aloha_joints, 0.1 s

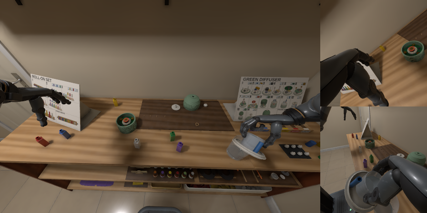R joints -10 72 22 105 126 -96 -22, 380 -375 202, -47 39 -79, 64 77 -1, 54, tips 17 10 124, 27 81 125, 6 81 125, -14 43 57. L joints -6 57 37 135 67 -99 20, 427 428 292, -1 1 -100, -100 0 1, 96, tips 17 13 122, 29 -106 123, 6 -107 125, -18 -107 121. Torso joints 703. Base. Head 2 43. Camera 133 2 603, 73 2 -68, 3 -100 0
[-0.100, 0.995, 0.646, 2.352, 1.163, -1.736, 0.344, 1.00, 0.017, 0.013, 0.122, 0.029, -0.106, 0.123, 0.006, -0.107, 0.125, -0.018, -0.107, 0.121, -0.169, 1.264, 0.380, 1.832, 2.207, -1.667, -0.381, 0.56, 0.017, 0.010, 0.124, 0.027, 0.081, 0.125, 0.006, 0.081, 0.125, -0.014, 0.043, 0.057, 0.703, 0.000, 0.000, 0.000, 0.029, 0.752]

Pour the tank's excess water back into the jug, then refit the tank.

[-0.101, 0.995, 0.647, 2.352, 1.163, -1.736, 0.344, 1.00, 0.017, 0.013, 0.122, 0.029, -0.106, 0.123, 0.006, -0.107, 0.125, -0.018, -0.107, 0.121, -0.169, 1.264, 0.381, 1.832, 2.208, -1.667, -0.380, 0.41, 0.019, 0.035, 0.120, 0.027, 0.069, 0.124, 0.005, 0.068, 0.122, -0.013, 0.042, 0.057, 0.703, 0.000, 0.000, 0.000, 0.028, 0.752]
